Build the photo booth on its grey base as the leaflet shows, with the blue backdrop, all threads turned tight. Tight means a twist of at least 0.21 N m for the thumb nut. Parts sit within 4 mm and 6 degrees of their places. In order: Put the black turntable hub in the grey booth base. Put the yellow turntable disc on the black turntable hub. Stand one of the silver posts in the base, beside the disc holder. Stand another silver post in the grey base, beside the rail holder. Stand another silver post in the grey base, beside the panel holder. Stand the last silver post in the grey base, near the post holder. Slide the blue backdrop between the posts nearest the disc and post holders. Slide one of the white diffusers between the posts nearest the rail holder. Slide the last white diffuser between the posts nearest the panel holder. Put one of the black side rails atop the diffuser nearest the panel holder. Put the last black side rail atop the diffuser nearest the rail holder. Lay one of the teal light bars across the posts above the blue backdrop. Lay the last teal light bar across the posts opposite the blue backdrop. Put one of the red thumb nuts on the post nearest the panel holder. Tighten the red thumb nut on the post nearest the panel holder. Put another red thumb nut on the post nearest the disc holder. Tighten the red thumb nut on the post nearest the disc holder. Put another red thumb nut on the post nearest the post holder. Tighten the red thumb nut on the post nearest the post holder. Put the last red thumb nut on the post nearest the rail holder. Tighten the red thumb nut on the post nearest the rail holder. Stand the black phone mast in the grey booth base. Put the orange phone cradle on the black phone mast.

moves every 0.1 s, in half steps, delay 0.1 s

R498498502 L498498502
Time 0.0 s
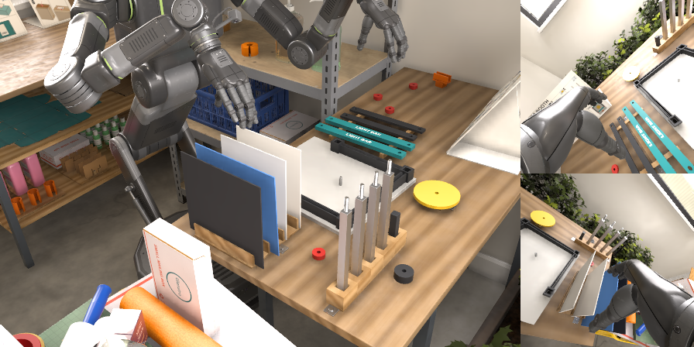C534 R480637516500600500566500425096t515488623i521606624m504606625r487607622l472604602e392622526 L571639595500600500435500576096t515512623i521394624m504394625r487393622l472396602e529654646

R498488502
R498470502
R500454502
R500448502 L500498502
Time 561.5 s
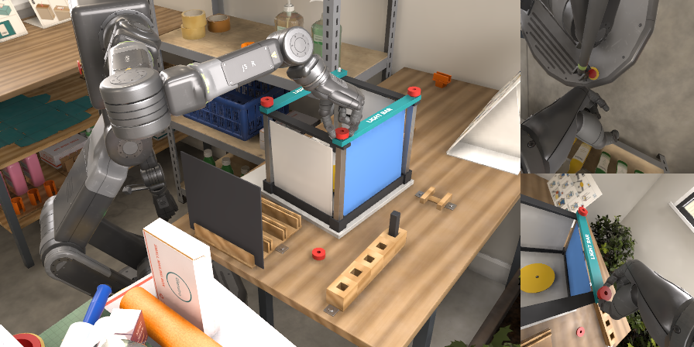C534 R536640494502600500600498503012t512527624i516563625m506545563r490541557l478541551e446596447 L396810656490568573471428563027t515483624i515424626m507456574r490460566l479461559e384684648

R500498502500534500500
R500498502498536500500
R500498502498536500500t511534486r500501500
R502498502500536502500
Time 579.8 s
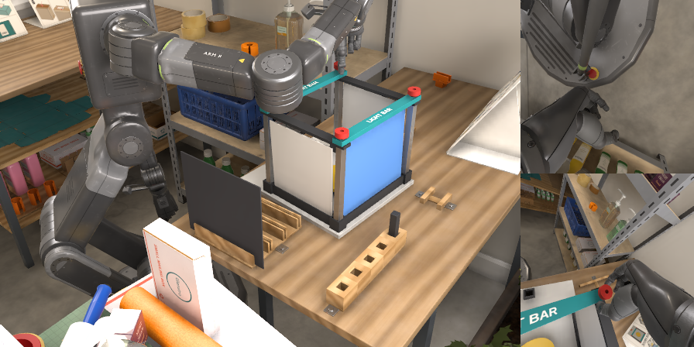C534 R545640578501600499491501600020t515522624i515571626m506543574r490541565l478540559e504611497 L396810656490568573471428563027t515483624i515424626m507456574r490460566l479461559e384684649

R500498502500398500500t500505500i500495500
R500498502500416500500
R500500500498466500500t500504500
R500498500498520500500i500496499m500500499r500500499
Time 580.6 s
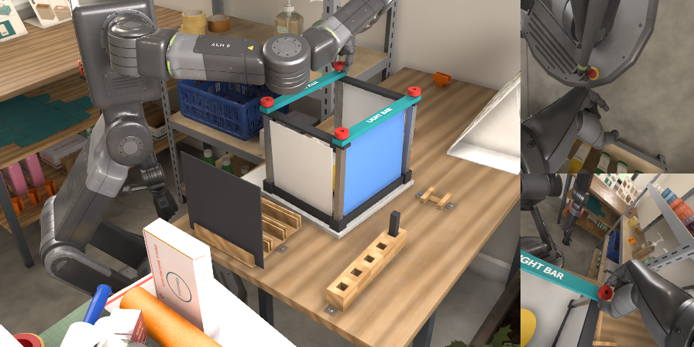C534 R545640579501600500444500583012t514527624i515566625m506543572r490540564l479539558e508609509 L396810656490568573471428563027t515483624i515424626m507456574r490460566l479461559e384684648

R500498500500538498500t502510498m500500497r500500497
R500498500502540498500t502511498i502488497m500500497r500500497l500500498
R500498498502562498500t502512497i502487497m500500497r500500497l500500498e483496445
R500498498500590500500i502488497m500500497l500500498
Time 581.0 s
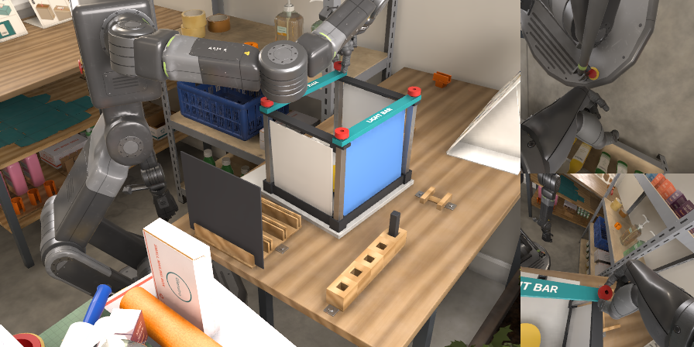C534 R545640579501600500467501595012t514527624i515565625m507543568r490540561l479539555e506610502 L396810656490568573471428563027t515483624i515424626m507456574r490460566l479461559e385684648

R498498498500606500500t502510498i501489498m500500497r500501497l500501498
R498498500502606500500t502507499i501490498m500500497
R500498502502604498500t502506499i501491498m500501498l500501499
R500498502500604498500t502504499i501493498r499502500l500501500e497496494
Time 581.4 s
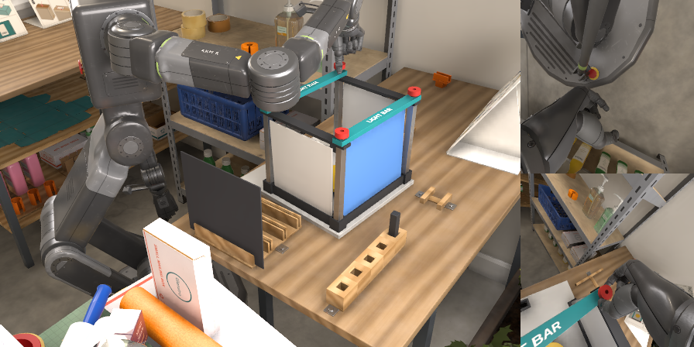C534 R545640578501600499532501595012t515528624i515566626m507543565r490541557l479540552e501608490 L396810656490568573471428563027t515483624i515424626m507456574r490460566l479461559e384684648

R500498502500606500500t501502500i500495499m500501502r499501501l500500501
R500498502500610500500i500496499m500500504r500500503l500500502
R500498502500614500500t501502499i500497499m500500504r500500503l501499503
R499498504498616500500t501502499m500499504r500500503l501499503e532478579
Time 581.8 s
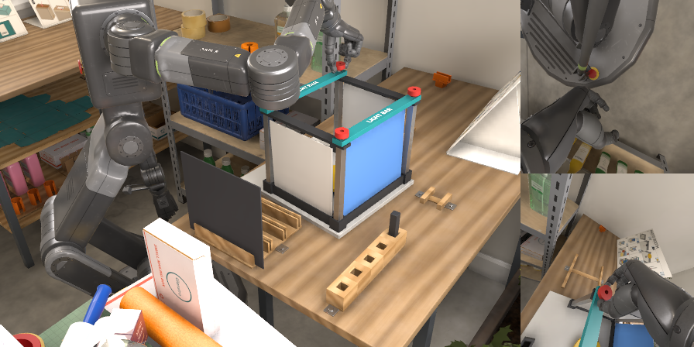C534 R545640578500600500586500552014t515526625i515566626m507544566r490541558l478541553e502606491 L396810656490568573471428563027t515483624i515424626m507456574r490460566l479461559e385683648

R499498504498610500500t501501500i500498500m500500501r500500501l500500501
R500498502496596497500t500500501i500499500m500500498r500500498l500500499e525480584
R500498502496558497500t501500500i500501500m500500498r500500498e514474550
R500498500496500499500t501499500i500501500m500500498l500500498
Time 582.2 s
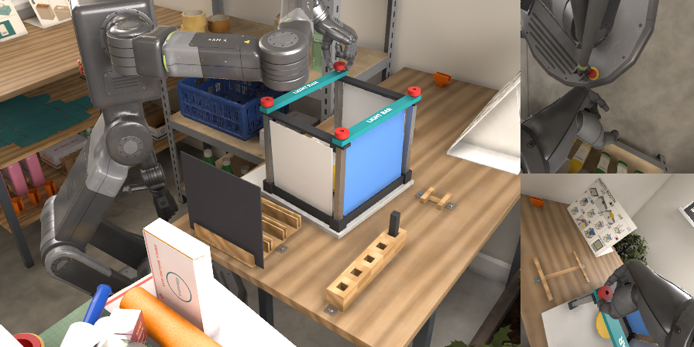C534 R545640579500600500598500481015t514525625i515567626m507544568r490541560l478540555e508603506 L396810656490568573471428563027t515483624i515424626m507456574r490460566l479461559e385683648

R500498498498448502500t501498500i500502500
R501500496500410502500t500497500i500503500
R501500496500406500500t500497500i500504500m500500502r500500501l500500501
R500498498500426498500m500500505r500500502l501499502
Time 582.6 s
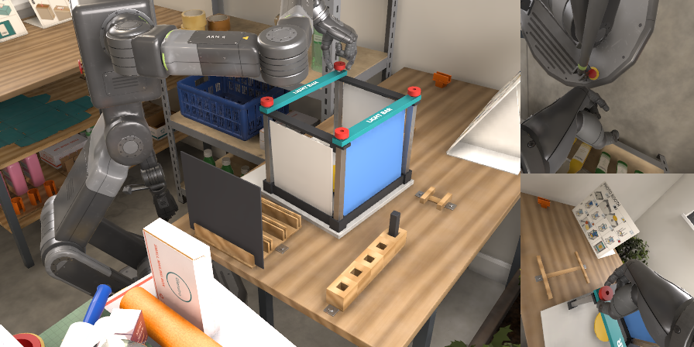C534 R544640579500600499600500503018t515523625i515569626m507544566r490541559l478540553e506602501 L396810656490568573471428563027t515483624i515424626m507456574r490460566l479461559e384684648

R500498502500448500500i500501500m499500506l501498503
R501498504500460500500t500501500m499500505r500500502l501498503
R502500502500462500500m500500502r500500502l500500502
R500500500500462500500m500500502r500500502l500500502
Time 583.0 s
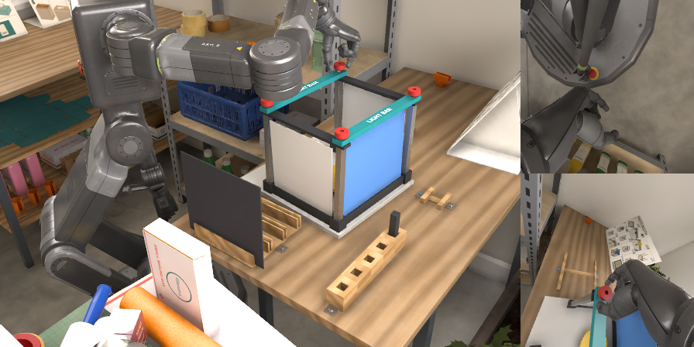C534 R545640579501600499590500544021t515522625i515572626m506543572r490541561l479538556e503604493 L396810656490568573471428563027t515483624i515424626m507456574r490460566l479461559e384684648

R500498500500450500500m500500502r500500502
R500498500500428500500r500500502l500500502
R500500500500408502500r500500502
R502500500500398502500
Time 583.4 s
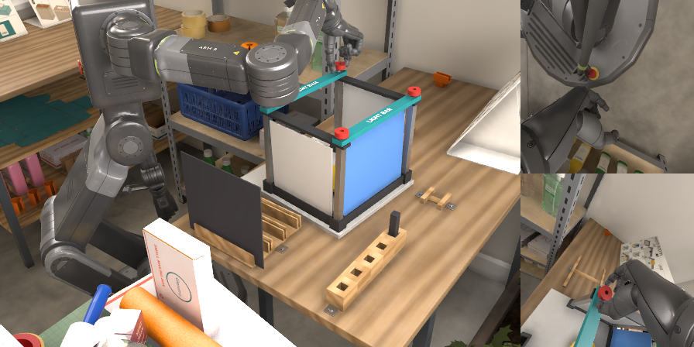C534 R544640579501600498569500572020t515523625i515572626m506543574r490541564l479538558e501605489 L396810656490568573471428563027t515483624i515424626m507456574r490460566l479461559e384684648

R502500500502396500500r500499501
R502500502502392500500r500499501e520510545
R502498502500388500500
R500498502500384500500
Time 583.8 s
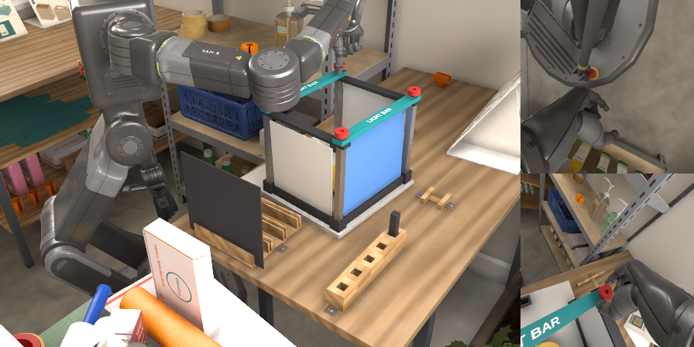C534 R545640578501600499507501600020t515523625i515572626m506543574r490540566l478538559e503608493 L396810656490568573471428563027t515483624i515424626m507456574r490460566l479461559e385683648

R500500502500386500500t500504500i500495500e531492601
R500500502500398500500t500504499i500495499l501501500
R500496502498418500500t501508498i501491498m500500498r500500498l501501499
R498498502498452500500t500501500i500497500m500501500r499500500l500500501
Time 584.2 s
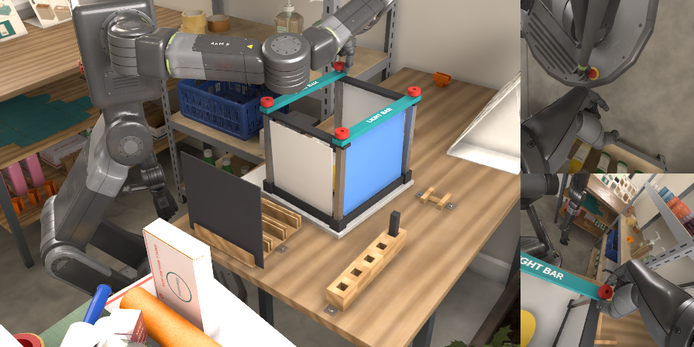C534 R545640579501600501437500577016t515525625i515569626m506543574r490540566l479539559e509607511 L396810656490568573471428563027t515483624i515424626m507456574r490460566l479461559e385683648

R498498500498480500500t500504499i500494499l499500500
Rt500509498i501490498m500500497r500501498l500500498
Rt500513497i502488497r501500497
Rl501501497
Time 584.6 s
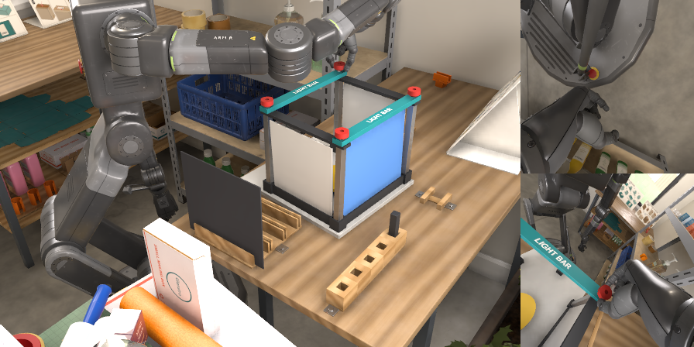C534 R545640579500600501421500562013t516527624i515566625m506544573r490540565l478539559e510606518 L396810656490568573471428563027t515483624i515424626m507456574r490460566l479461559e385683648

R500500500500508500500i502488496m500500497r500500497l501501498e500492488
R500500500500522500500t500510498i501489497m500500497l501501498e494496469
R500500498500550498500t500509498i501490498m500500497r500500497l500501498
R500500498500584498500t501509498m500500497r500500497l500500498
